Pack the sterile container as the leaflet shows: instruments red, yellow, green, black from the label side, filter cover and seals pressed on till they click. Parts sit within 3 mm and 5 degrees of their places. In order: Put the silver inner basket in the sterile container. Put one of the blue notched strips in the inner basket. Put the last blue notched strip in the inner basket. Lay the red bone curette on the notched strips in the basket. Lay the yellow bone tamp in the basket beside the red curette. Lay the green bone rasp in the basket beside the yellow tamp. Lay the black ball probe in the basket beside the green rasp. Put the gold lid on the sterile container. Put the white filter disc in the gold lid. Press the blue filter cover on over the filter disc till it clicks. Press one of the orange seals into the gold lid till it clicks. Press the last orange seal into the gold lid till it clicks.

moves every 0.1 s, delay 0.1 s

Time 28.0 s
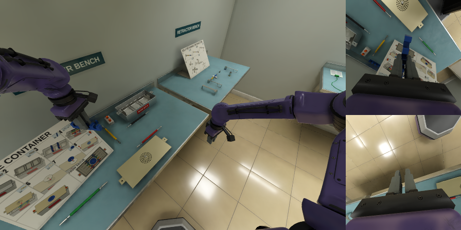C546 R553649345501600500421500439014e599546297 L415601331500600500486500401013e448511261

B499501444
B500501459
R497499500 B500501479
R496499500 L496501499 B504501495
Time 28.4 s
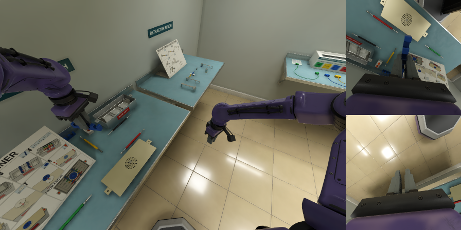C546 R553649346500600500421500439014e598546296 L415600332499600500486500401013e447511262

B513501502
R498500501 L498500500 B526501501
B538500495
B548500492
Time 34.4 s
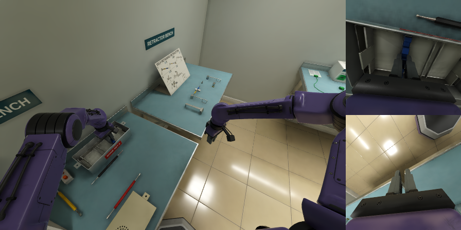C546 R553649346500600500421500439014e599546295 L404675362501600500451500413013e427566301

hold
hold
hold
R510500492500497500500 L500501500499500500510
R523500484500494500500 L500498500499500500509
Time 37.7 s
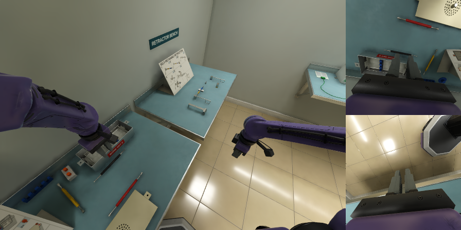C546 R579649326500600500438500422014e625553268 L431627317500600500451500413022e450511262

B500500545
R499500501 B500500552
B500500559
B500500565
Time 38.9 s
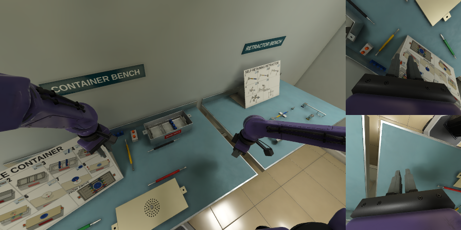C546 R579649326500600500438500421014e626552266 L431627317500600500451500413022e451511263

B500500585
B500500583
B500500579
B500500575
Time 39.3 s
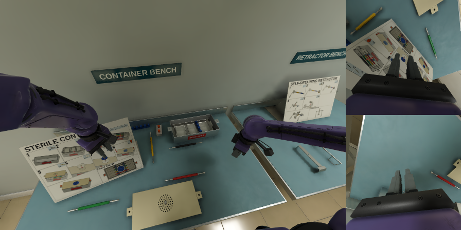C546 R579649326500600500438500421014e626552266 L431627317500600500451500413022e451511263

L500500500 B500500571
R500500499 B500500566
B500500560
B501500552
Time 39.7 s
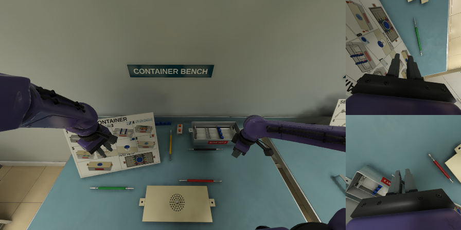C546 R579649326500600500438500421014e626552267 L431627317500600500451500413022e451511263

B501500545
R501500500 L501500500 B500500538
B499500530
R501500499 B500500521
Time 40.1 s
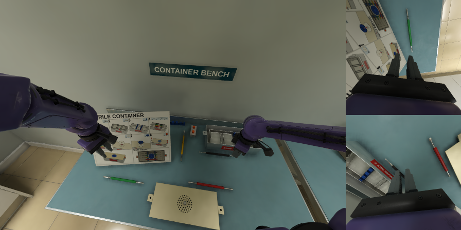C546 R579649326500600500438500421014e625552268 L431627317500600500451500413022e451511262

L501499500 B500500512
R501500499500501500500 B501500507
B503500513
R501500500 B506500528
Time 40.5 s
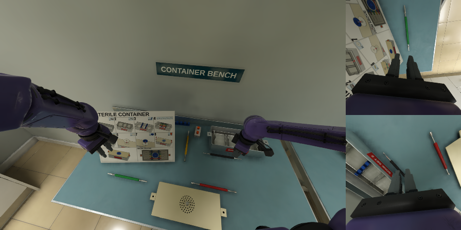C546 R579649326500600500438500422014e625552269 L431627317500600500451500413022e450511262

R499500501 B510500546
B513500560
R497500502 L497502500 B514501568
L498501500 B514501569
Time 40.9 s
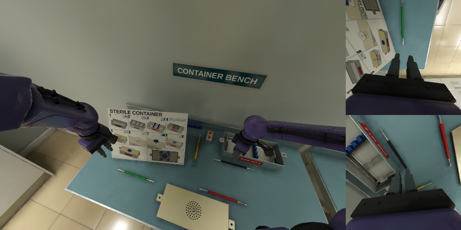C546 R579649326500600500438500422014e626552266 L431626317500600500451500413022e451511263

B513501563
B511500552
B508500537
B504500519
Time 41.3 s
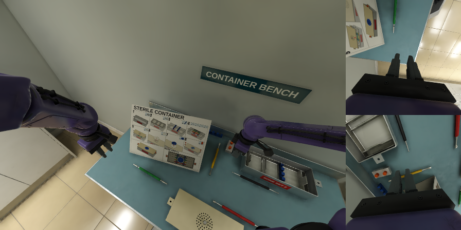C546 R579649326500600500438500422014e626552267 L431627317500600500451500413022e451511262

R502500499 L502499500
R502500498
hold
hold
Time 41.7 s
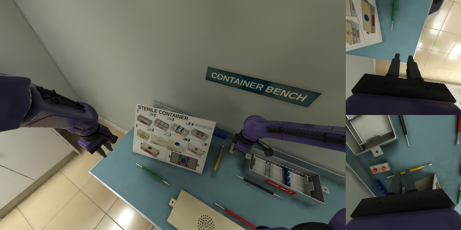C546 R579649326500600500438500422014e625552270 L431626317500600500451500413022e450511262

hold
L499501501
hold
hold
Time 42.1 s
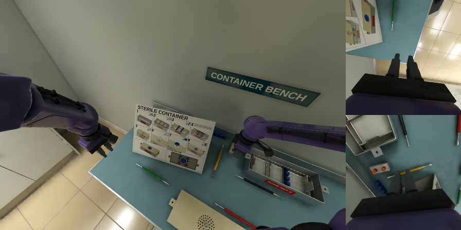C546 R580649326500600500438500422014e625552269 L431627317500600500451500413022e450511262

R503500513501499499507
R505500527502497498500
R506500545504495497500
R505500558505493496500e478496534
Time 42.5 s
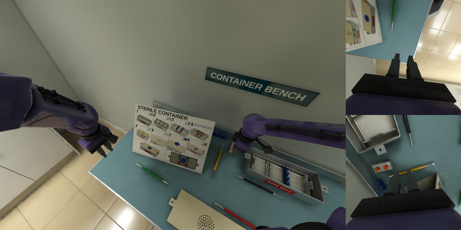C546 R581649331501600501439501421021e623552272 L431627317500600500451500413022e450511262

R503500565506492496500e474499538
R498499569507492496500e470501540
R490499568508492496500e466503541
R480500566508492496500e463506541
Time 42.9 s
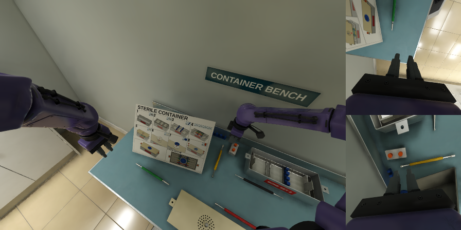C546 R582649350505600507446509416021e616551283 L431627317500600500451500413022e450511262

R471504561508492496500
R465511555507492497500
R466524545506494498500
R472536534505495498500
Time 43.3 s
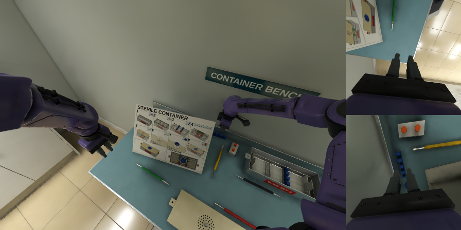C546 R573651369508599514453517413021e603553296 L431627317500600500451500413022e450511262

R482541521
R490538512
R496526505502499500500
hold
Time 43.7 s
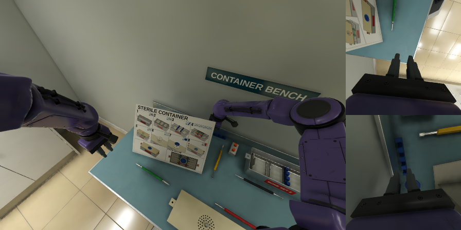C546 R567663376509598518456520412021e593560304 L431627317500600500451500413022e450511262

hold
hold
hold
hold
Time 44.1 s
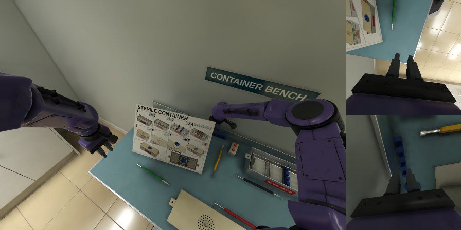C546 R567665377509598519457521412021e592562306 L431627317500600500451500413022e450511262

R501509502499501501500e500510502
R502518504498501501500e497519505
R503525505
R503525505
R502522504
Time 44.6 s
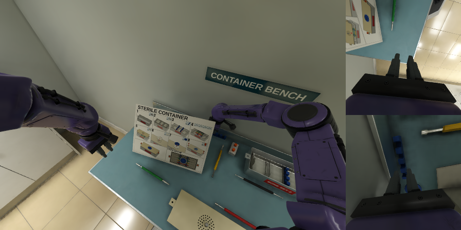C546 R568670378509598517456519412021e591566307 L431627317500600500451500413022e450511262

R501518503
R501512502
hold
hold
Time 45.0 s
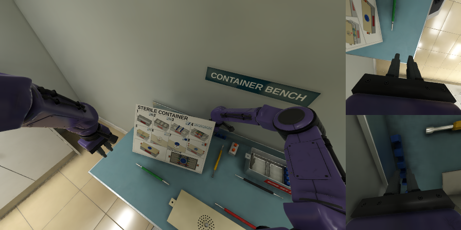C546 R568676379508598517456519412021e590571308 L431627317500600500451500413022e450511262

hold
hold
R500500499500500500479
hold
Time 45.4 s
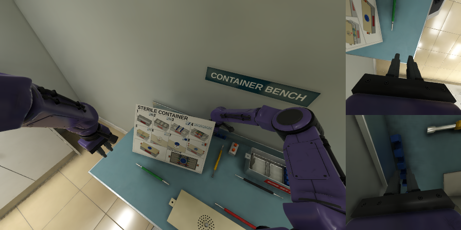C546 R568677379508598517456519412021e589572308 L431627317500600500451500413022e450511262

hold
R500500500
R500497500
R500484500500501500500
R502469497499503500500
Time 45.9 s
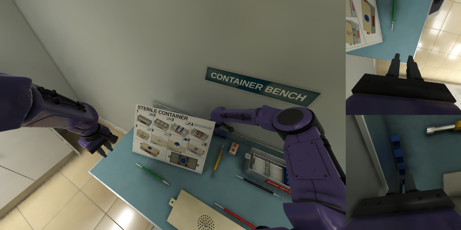C546 R568676379508598517456519412013e589571308 L431627317500600500451500413022e450511262

R508456487499508500500
R515451475498514501500e527462480
R522457465498520501500
R525466459497524502500
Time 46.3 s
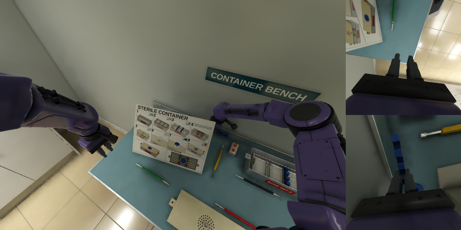C546 R570665376509598516450519415013e594562305 L431627317500600500451500413022e450511262

R527477456497526502500
R527484456497527502500
R527488456497527502500
R527489457497527502500e526485471
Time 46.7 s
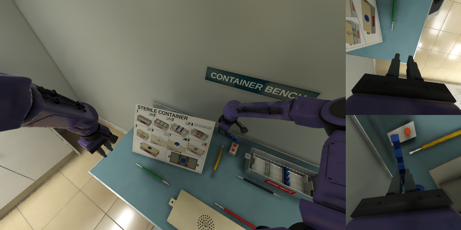C546 R578656363511599511429516431013e603552296 L431627317500600500451500413022e450511262

R529490458497527503500e527488469
R531491460498526503500
R533493462498526503500
R534494464498526503500
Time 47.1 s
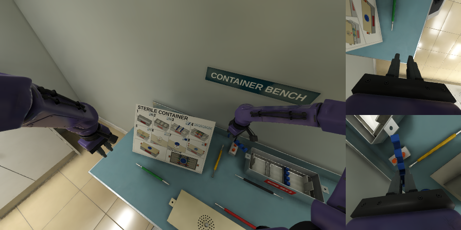C546 R587653350510599506412512454013e611548286 L431627317500600500451500413022e450511262

R535495466498527503500
R536495468498527503500e522499465
R538497470499527503500e521501465
R539498472499527503500e519502466
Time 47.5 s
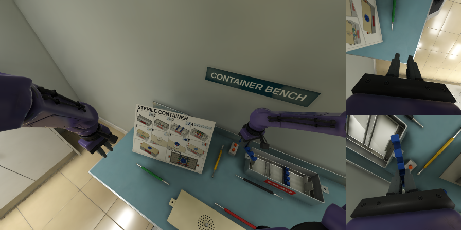C546 R598651340508600502402508480013e619546276 L431627317500600500451500413022e450511262

R541499473499527503500
R542500475499526503500e508493474
R543501476500526502500e499485482
R544502477500526502500e492479490
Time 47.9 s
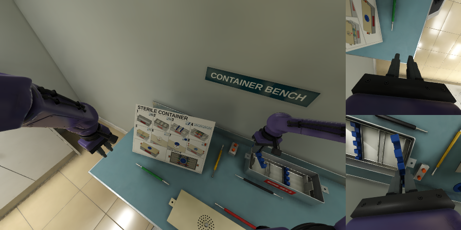C546 R610650331504600500400504509013e624546265 L431627317500600500451500413022e450511262

R544503478500526502500e489478496
R543505480501525502500e489482501
R537511484501521502500e492490506
R529516487501516501500e494496509
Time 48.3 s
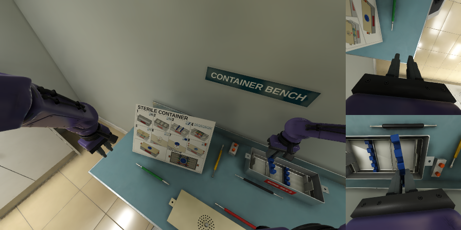C546 R624651324501600499407501536013e621539263 L431627317500600500451500413022e450511262

R518514492500510500500e497500509
R509509496500506500500e498501505
Re499500502
hold
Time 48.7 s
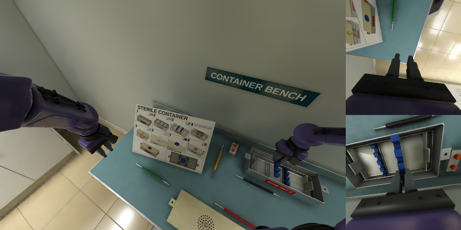C546 R631656321500600500413500549013e620539265 L431627317500600500451500413022e450511262

hold
hold
R501510501497499502500e501508508
R502521501495498503500e503517516
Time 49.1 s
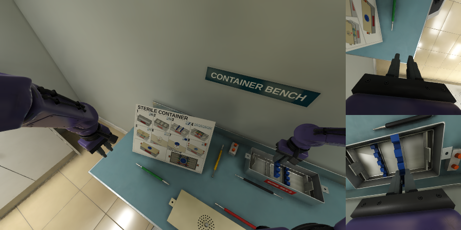C546 R632656321500600500414500550013e620539265 L431627317500600500451500413022e450511262

R502530501494498504500e505525520
R501532501496499503500
R501528500498500502500
R500522500
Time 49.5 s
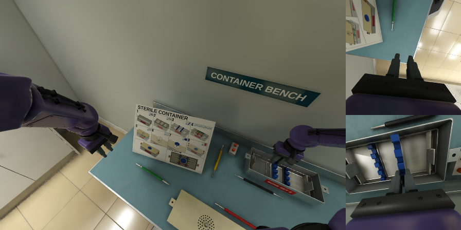C546 R632663321497600494413500549013e621545270 L431627317500600500451500413022e450511262

R500516500
R501512502501500499500
R501511502503500498500
R500510501505500497500
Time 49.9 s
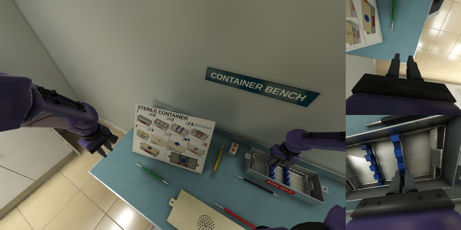C546 R632669321496600494413500549013e622550273 L431627317500600500451500413022e450511262

R499512500506500497500
R499512499505500498500
R499510499
hold
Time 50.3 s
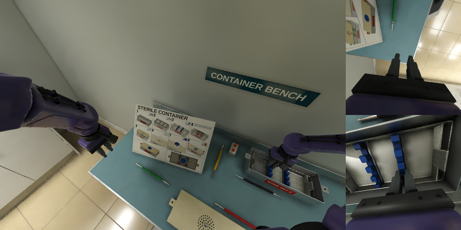C546 R632673322499600499413500549013e622550274 L431627317500600500451500413022e450511262

hold
hold
hold
R500499500500500499510
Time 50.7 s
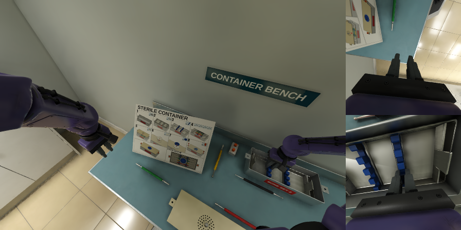C546 R632675321499600500413499549013e622551274 L431627317500600500451500413022e450511262

R500499500500500499509
hold
hold
R500498500
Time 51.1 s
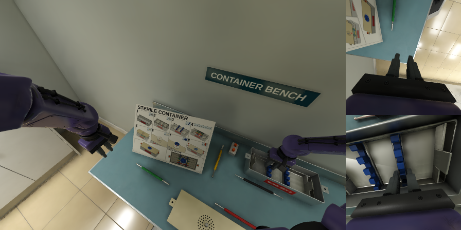C546 R632675321500600500413500549022e621551275 L431627317500600500451500413022e450511262

R500485500
R500469500e498479486
R499450500
R497438499500498500500
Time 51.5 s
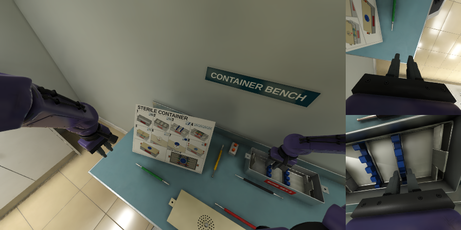C546 R632671321500600501413500549022e621548273 L431627317500600500451500413022e450511262

R492435500500494500500e479454482
R485440501500489500500e473455488
R477454502499483500500e469461498
R470468503499478500500e470469504
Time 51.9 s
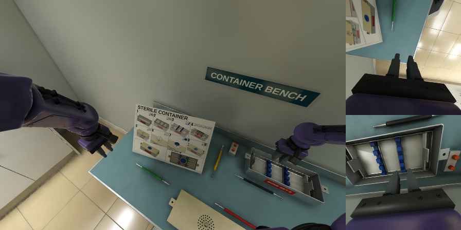C546 R630652322500600501410500544022e616534267 L431627317500600500451500413022e450511262

R467482503499475500500e474478508
R466492502499474500500
R468499498499474501500
R470502494500473501500
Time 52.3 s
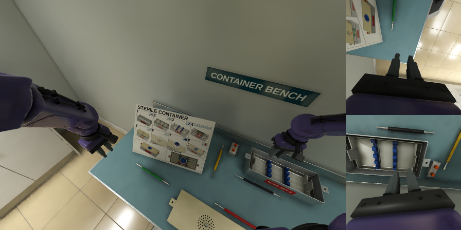C546 R621644323501600501402500521022e607526268 L431627317500600500451500413022e450511262

R473503490500473501500
R474504487500473500500
R475505483500474500500
R476506480500474500500e492493497
